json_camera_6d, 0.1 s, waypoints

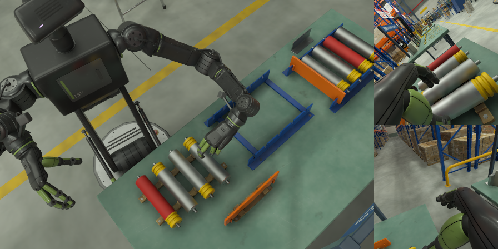R -297 150 878, 80 32 50, 0 84 -54, 96, tips 15 -12 123, 21 106 124, 4 106 125, -13 107 122, -28 104 102. L 83 93 1235, -20 65 73, 75 -38 54, 62, tips 15 -8 124, 24 -85 125, 6 -86 125, -10 -40 66, -22 -39 60. Base. Camera 1240, -9 -46 -88
{"right": {"position": [-0.297, 0.150, 0.878], "rotation": [0.597, -0.429, -0.678, -0.004, 0.843, -0.538], "gripper": 0.096, "thumb": [0.015, -0.012, 0.123], "index": [0.021, 0.106, 0.124], "middle": [0.004, 0.106, 0.125], "ring": [-0.013, 0.107, 0.122], "little": [-0.028, 0.104, 0.102]}, "left": {"position": [0.083, 0.093, 1.235], "rotation": [-0.632, -0.655, 0.415, 0.749, -0.379, 0.543], "gripper": 0.062, "thumb": [0.015, -0.008, 0.124], "index": [0.024, -0.085, 0.125], "middle": [0.006, -0.086, 0.125], "ring": [-0.010, -0.040, 0.066], "little": [-0.022, -0.039, 0.060]}, "base": [0.000, 0.000, 0.000]}

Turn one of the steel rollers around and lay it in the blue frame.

{"right": {"position": [-0.297, 0.149, 0.878], "rotation": [0.596, -0.430, -0.678, -0.004, 0.843, -0.538], "gripper": 0.096, "thumb": [0.015, -0.012, 0.123], "index": [0.021, 0.106, 0.124], "middle": [0.004, 0.106, 0.125], "ring": [-0.013, 0.107, 0.122], "little": [-0.028, 0.104, 0.102]}, "left": {"position": [0.085, 0.106, 1.250], "rotation": [-0.642, -0.651, 0.406, 0.741, -0.388, 0.548], "gripper": 0.062, "thumb": [0.015, -0.008, 0.124], "index": [0.024, -0.086, 0.125], "middle": [0.006, -0.086, 0.125], "ring": [-0.010, -0.040, 0.066], "little": [-0.021, -0.039, 0.059]}, "base": [0.000, -0.001, 0.000]}
